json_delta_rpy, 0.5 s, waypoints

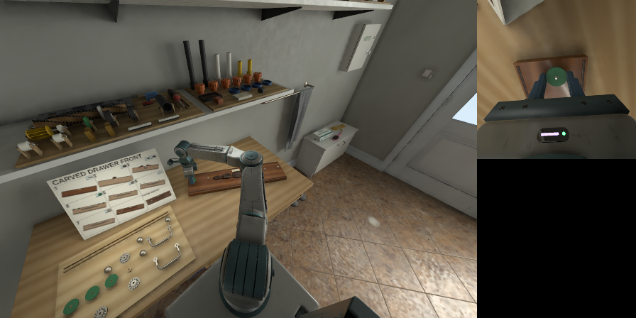R 631 -120 52, 0 0 -100, 87 -50 0, 39. Base. Camera -15 94 765, 55 -50 -67, -67 -74 0

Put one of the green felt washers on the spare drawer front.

{"arm": {"position": {"x": 0.1, "y": -0.1, "z": -15.7}, "grip": 0.26}}
